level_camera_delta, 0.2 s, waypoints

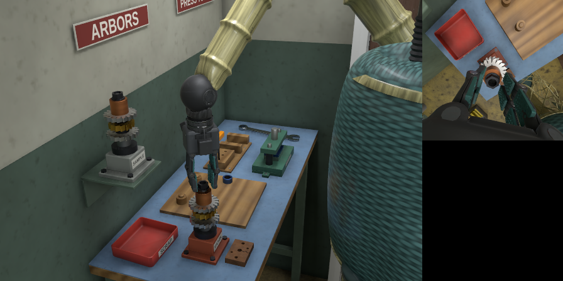R -41 553 952, -1 100 0, 96 0 26, 38. Camera 774, -1 42 91, 100 3 0

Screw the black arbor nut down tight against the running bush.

R500501501500447500500
